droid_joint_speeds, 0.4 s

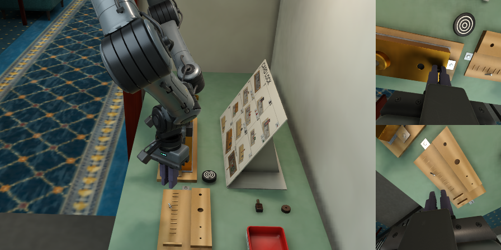R joints 45 59 -110 111 -37 -39 67, 210 -286 131, 0 0 -100, 87 -50 0, 13. L joints 20 0 -77 67 -49 -64 122, 225 -84 73, 0 1 -100, 0 -100 -1, 8. Torso joints 741. Base. Camera 262 -1110 849, -1 84 -54, 100 2 2

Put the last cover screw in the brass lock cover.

[0.00, 0.00, 0.00, 0.00, 0.00, 0.00, 0.00, 0.86, 0.00, 0.00, 0.00, 0.01, 0.00, 0.00, 0.00, 0.76, 0.000, 0.000, 0.000, 0.000]
